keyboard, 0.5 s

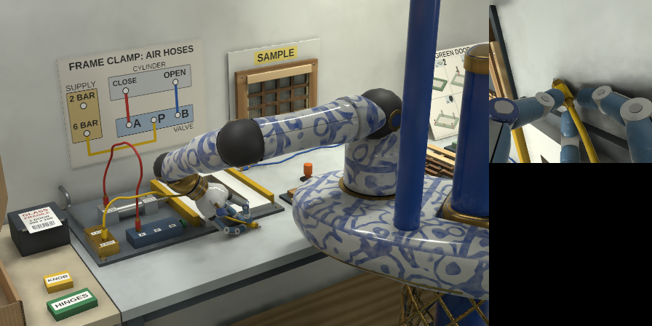R -21 765 1450, 68 70 22, -74 63 24, 14, tips 0 -15 147, 14 7 146, -13 7 147. Base. Camera 1587, -1 38 92, 100 2 0

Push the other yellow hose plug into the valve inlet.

> w1 x7 thumb 0 -2 0 index -6 -3 0 middle 0 1 0
